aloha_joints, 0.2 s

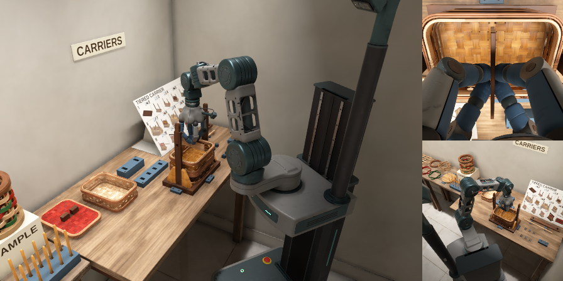R joints -5 87 11 107 -1 62 -74, 276 -338 983, 1 0 -100, 99 -14 0, 6, tips 0 -13 157, 13 0 157, 0 13 157, -13 0 156. Torso joints 583. Base. Camera 739 766 1646, -39 -78 -49, -90 44 2
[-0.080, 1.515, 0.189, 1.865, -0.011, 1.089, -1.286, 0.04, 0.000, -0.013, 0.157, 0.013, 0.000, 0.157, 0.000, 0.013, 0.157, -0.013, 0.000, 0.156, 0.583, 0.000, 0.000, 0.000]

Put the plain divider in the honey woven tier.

[-0.075, 1.510, 0.199, 1.863, -0.007, 1.094, -1.290, 0.00, 0.000, 0.001, 0.150, -0.008, 0.000, 0.144, 0.001, -0.007, 0.145, 0.006, 0.000, 0.146, 0.583, 0.000, 0.000, 0.000]
